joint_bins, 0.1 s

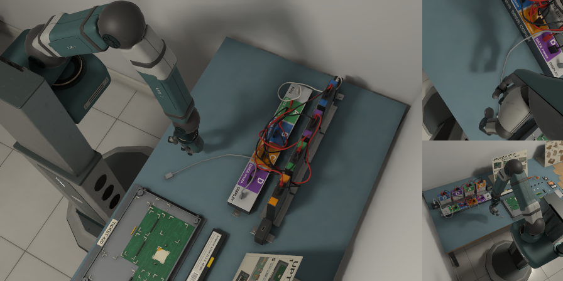R joints 83 48 121 17 -11, 106 -317 81, -20 65 -73, 24 -69 -68, 13, tips 17 27 106, 18 67 108, 6 44 74. Torso joints 768. Base. Camera -356 -826 1431, 35 28 -89, 51 -86 -7

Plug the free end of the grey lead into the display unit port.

129 131 124 134 114 35 128 128 128 128 128 128 128 128 128 128 128 128 128
